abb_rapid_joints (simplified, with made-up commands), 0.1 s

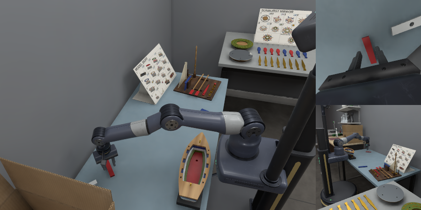R joints -18 83 17 0 80 66, 711 212 792, 0 0 -100, 75 66 0, 42. Torso joints 478. Base. Camera 237 832 1788, 23 -74 -64, -97 -26 -4
MoveAbsJ [-18.0,83.3,16.9,0.2,79.9,66.5], v10, fine, tool0;
g_MoveTo 42.3;
Set_torso [478.3];
Set_base [0.0,0.0,0.0];

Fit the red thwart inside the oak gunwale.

MoveAbsJ [-18.0,84.1,15.8,0.2,80.2,66.2], v50, fine, tool0;
Set_base [0.0,0.1,0.0];
